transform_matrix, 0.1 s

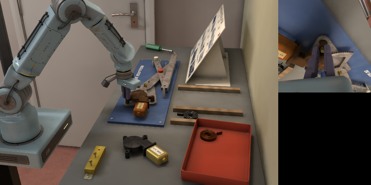R 426 248 53, 0 0 -100, -86 52 0, 12. Base. Camera 769 -1006 727, -19 87 -46, 98 20 -4
matrix: -0.519 -0.855 0.002 0.426 -0.855 0.519 0.003 0.248 -0.003 -0.001 -1.000 0.053; gripper: 0.012
base: 0.000 0.000 0.000

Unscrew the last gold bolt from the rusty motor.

matrix: -0.847 -0.532 0.004 0.427 -0.532 0.847 0.001 0.252 -0.004 -0.001 -1.000 0.053
